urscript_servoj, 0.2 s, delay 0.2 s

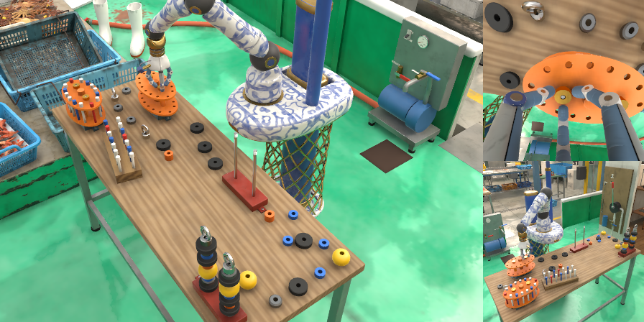R joints 12 39 -49 112 40 47 25, 333 -330 153, 0 -1 -100, -32 -95 1, 32, tips 0 -24 146, 20 13 146, -21 12 147. Torso joints 578. Base. Camera 1097 1301 1326, -44 -60 -67, -82 58 1
servoj([0.2106, 0.6849, -0.8503, 1.9596, 0.7022, 0.8116, 0.4385])
rq_move(197)
set_thumb([0.000, -0.024, 0.146])
set_index([0.020, 0.013, 0.146])
set_middle([-0.021, 0.012, 0.147])
set_torso([0.578])
set_base([0.000, 0.000, 0.0000])

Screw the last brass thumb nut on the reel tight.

servoj([0.3245, 0.6220, -0.7018, 1.9521, 0.5644, 0.7698, -0.1198])
set_index([0.020, 0.012, 0.146])
set_middle([-0.022, 0.012, 0.147])
